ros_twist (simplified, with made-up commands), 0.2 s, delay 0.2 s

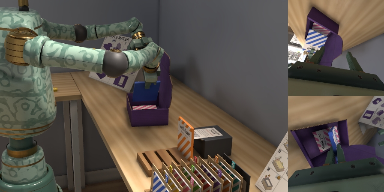R 549 5 164, 5 61 -79, 5 79 61, 9. L 615 238 215, 23 -64 -73, 94 33 1, 70. Base. Camera 161 -1582 647, 22 92 -31, 97 -23 1

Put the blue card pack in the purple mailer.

right_twist: {linear: {x: 0.004, y: 0.044, z: -0.077}, angular: {x: 0.08, y: 0.00, z: -0.03}}
right_gripper: {position: 0.008}
left_twist: {linear: {x: 0.000, y: 0.000, z: 0.000}, angular: {x: 0.00, y: 0.00, z: 0.00}}
left_gripper: {position: 0.070}
cmd_vel: {linear: {x: 0.000, y: 0.000}, angular: {z: 0.00}}
